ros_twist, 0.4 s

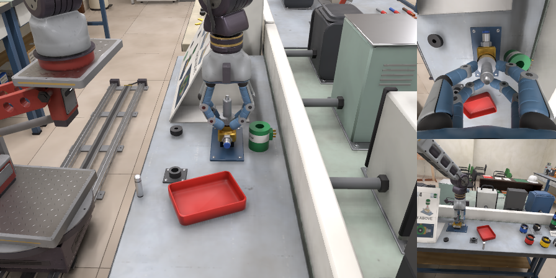R 807 -347 74, 1 0 -100, 100 9 1, 28, tips 19 -21 147, 18 23 147, -18 13 144, -18 -12 144. Base. Camera 866 -1019 463, -12 83 -54, 99 13 -2

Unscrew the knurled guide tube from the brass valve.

twist: {linear: {x: 0.031, y: 0.019, z: 0.000}, angular: {x: -0.02, y: 0.01, z: 2.04}}
gripper: {position: 0.013}
thumb: {thumb_x: 0.000, thumb_y: 0.000, thumb_z: 0.000}
index: {index_x: 0.000, index_y: 0.002, index_z: 0.001}
middle: {middle_x: 0.000, middle_y: 0.001, middle_z: 0.000}
ring: {ring_x: 0.000, ring_y: -0.004, ring_z: 0.000}
cmd_vel: {linear: {x: 0.000, y: 0.000}, angular: {z: 0.000}}
